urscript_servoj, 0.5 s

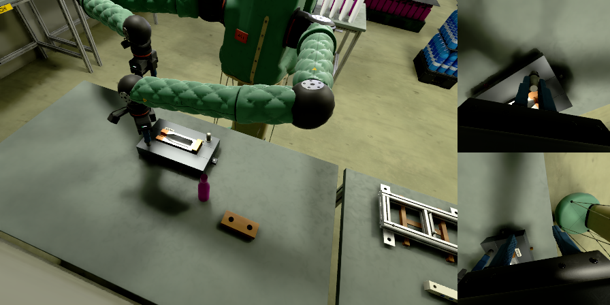R joints 84 64 -78 136 -87 96 -27, 539 -255 170, 0 1 -100, -99 -15 -1, 71. L joints 98 15 -103 98 96 -78 45, 716 -131 97, 1 1 -100, -60 -80 -1, 17. Torso joints 641. Base. Camera 1098 354 763, -57 -23 -79, -48 87 9
servoj([1.4741, 1.1169, -1.3616, 2.3715, -1.5223, 1.6795, -0.4658]) # right
rq_move(91) # right
servoj([1.7153, 0.2649, -1.7999, 1.7145, 1.6672, -1.3646, 0.7811]) # left
rq_move(216) # left
set_torso([0.641])
set_base([0.000, 0.000, 0.0000])

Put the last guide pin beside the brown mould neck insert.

servoj([1.4763, 1.1169, -1.3600, 2.3737, -1.5200, 1.6810, -0.4636]) # right
servoj([1.7158, 0.2670, -1.7968, 1.7180, 1.6665, -1.3675, 0.7829]) # left
rq_move(255) # left
set_base([0.000, 0.000, 0.0002])
